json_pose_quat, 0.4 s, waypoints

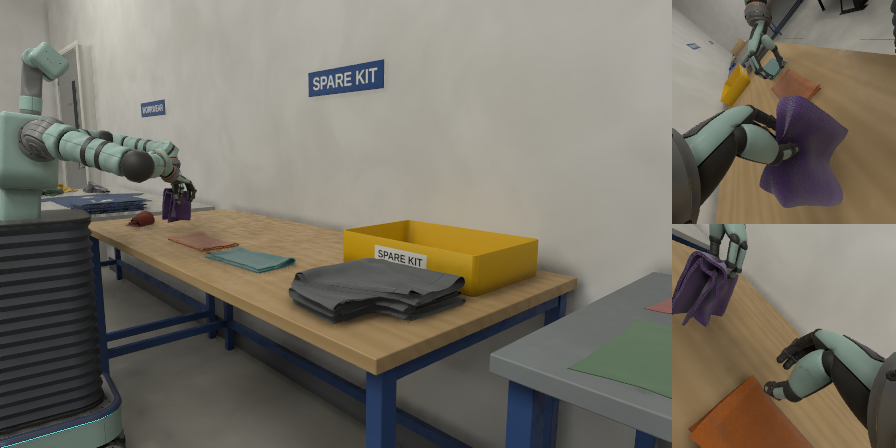R 493 -117 148, 15 20 -97, 92 32 21, 30, tips 13 18 104, 18 61 105, 3 61 105. L 534 115 151, 0 -2 -100, -10 99 -2, 5, tips 18 -36 104, 17 -58 105, 1 -50 109. Base. Camera -74 -1925 349, 56 81 -16, 82 -57 0
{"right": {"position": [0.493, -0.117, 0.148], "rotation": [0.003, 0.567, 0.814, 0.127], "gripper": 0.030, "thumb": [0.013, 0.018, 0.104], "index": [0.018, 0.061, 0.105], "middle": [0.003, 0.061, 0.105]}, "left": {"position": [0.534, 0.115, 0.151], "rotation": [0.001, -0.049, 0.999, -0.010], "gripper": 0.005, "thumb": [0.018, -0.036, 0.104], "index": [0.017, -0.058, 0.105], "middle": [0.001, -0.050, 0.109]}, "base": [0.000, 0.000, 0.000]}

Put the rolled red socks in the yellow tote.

{"right": {"position": [0.492, -0.114, 0.150], "rotation": [0.004, 0.545, 0.828, 0.127], "gripper": 0.041, "thumb": [0.013, 0.010, 0.104], "index": [0.018, 0.068, 0.105], "middle": [0.003, 0.068, 0.105]}, "left": {"position": [0.534, 0.118, 0.159], "rotation": [0.001, -0.050, 0.999, -0.011], "gripper": 0.000, "thumb": [0.017, -0.065, 0.087], "index": [0.017, -0.042, 0.100], "middle": [0.005, -0.029, 0.098]}, "base": [0.000, 0.000, -0.001]}
